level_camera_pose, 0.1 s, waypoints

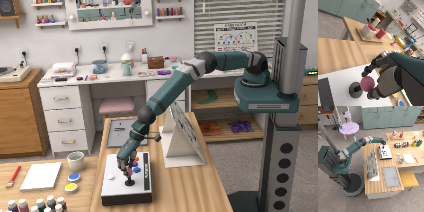R -159 780 1113, 0 100 0, -81 0 -59, 6, tips -3 32 124, 33 62 125, 7 44 69. Base. Camera 899, -2 41 91, 100 5 0
R460695528500600500419500441006t500500500i500500500m500500500 B500500500

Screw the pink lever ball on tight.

R460695528500600500419500442000t509504500i495493498m500500499
